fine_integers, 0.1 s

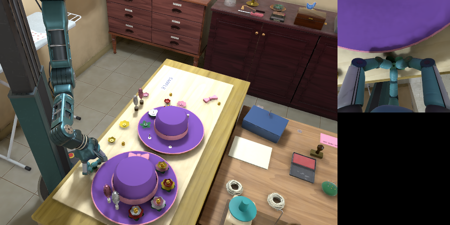R 178 -416 18, 0 0 -100, -95 -32 0, 12, tips 0 -14 136, 12 7 137, -12 7 137. Base. Camera 351 -1162 1001, 13 72 -68, 99 -13 5
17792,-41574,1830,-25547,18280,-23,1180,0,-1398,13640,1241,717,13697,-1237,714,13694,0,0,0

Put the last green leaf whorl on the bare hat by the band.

19526,-40662,4583,-25097,18892,-24,0,0,-948,13321,492,317,13156,-585,313,13210,1,0,-5
